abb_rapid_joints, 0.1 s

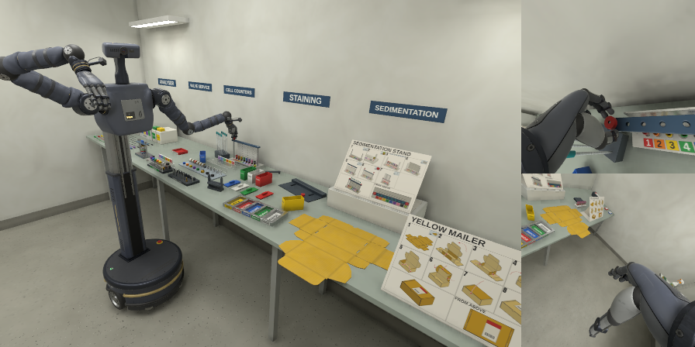R joints 9 120 21 118 109 -69 37, 425 -331 600, 0 0 -100, 100 0 0, 96, tips 15 -12 123, 21 106 124, 4 106 125, -13 107 122, -28 104 102. L joints -8 41 65 73 -2 -80 45, 156 830 200, 0 0 -100, 33 -94 0, 29, tips 15 -24 124, 24 -68 125, 7 -69 125, -10 -40 66, -21 -40 59. Torso joints 880. Base. Camera 1650 -938 777, -53 77 -36, 82 57 2
T_ROB_R: MoveAbsJ [8.8,120.0,20.6,118.1,109.2,-68.8,37.2], vmax, fine, tool0;
T_ROB_R: g_MoveTo 96.0;
T_ROB_R: Set_thumb [14.9,-12.1,123.1];
T_ROB_R: Set_index [21.1,105.7,124.2];
T_ROB_R: Set_middle [4.0,106.3,125.3];
T_ROB_R: Set_ring [-12.5,106.7,121.6];
T_ROB_R: Set_little [-28.1,104.4,102.2];
T_ROB_L: MoveAbsJ [-8.2,40.7,65.5,73.1,-1.9,-80.3,45.2], vmax, fine, tool0;
T_ROB_L: g_MoveTo 29.0;
T_ROB_L: Set_thumb [15.0,-24.5,124.5];
T_ROB_L: Set_index [24.3,-68.3,125.4];
T_ROB_L: Set_middle [6.6,-68.8,125.0];
T_ROB_L: Set_ring [-9.9,-40.1,65.9];
T_ROB_L: Set_little [-21.2,-39.6,58.9];
Set_torso [880.4];
Set_base [0.0,0.0,0.0];

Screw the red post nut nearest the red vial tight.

T_ROB_R: MoveAbsJ [8.6,120.1,20.7,118.0,109.2,-68.8,37.1], vmax, fine, tool0;
T_ROB_R: Set_thumb [14.9,-12.0,123.1];
T_ROB_L: MoveAbsJ [-8.2,40.7,65.4,73.0,-1.9,-80.3,45.1], vmax, fine, tool0;
T_ROB_L: g_MoveTo 27.2;
T_ROB_L: Set_thumb [15.0,-26.5,124.5];
T_ROB_L: Set_index [23.8,-66.3,125.4];
T_ROB_L: Set_middle [6.6,-67.3,125.0];
T_ROB_L: Set_ring [-10.0,-39.9,65.8];
T_ROB_L: Set_little [-21.1,-39.2,59.3];
